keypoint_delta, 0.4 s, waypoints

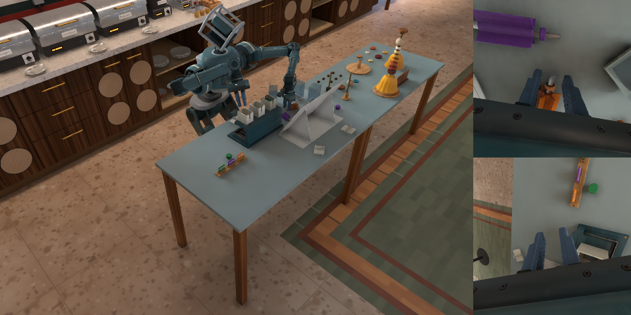R 4 1052 1635, 20 87 -45, -86 38 34, 22. L 297 1331 2017, -1 100 0, -47 0 88, 32. Base. Camera 1362, -2 66 75, 100 2 0

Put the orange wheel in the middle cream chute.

R500500500 L500509500500501500500501500 B500500500
